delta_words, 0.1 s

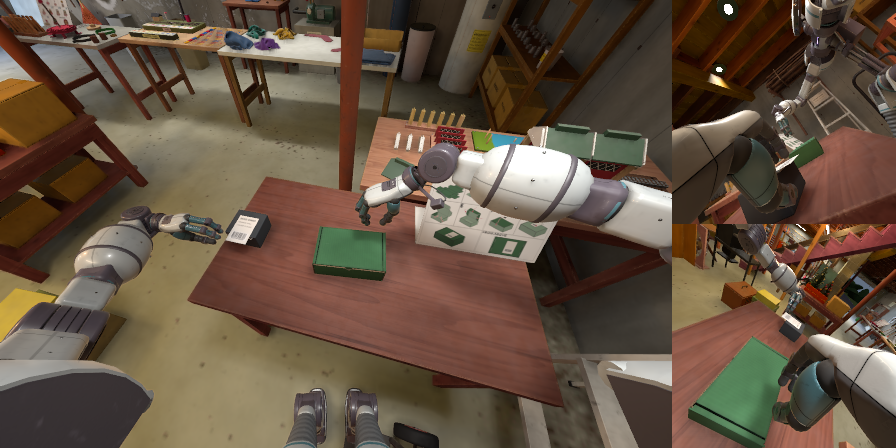R 124 563 426, -1 100 1, -99 -1 14, 27, tips 22 34 153, 30 82 154, 6 82 155. L -433 666 426, 79 62 -5, -61 79 5, 45, tips 21 -25 153, 30 -90 155, 6 -91 154. Base. Head 0 54. Camera 745, 0 81 59, 100 0 0

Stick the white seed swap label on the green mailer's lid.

R right 0 open 1t500500500i500500500m500500500 L right 26 up 1 near 2 open 1t500500500m500500500
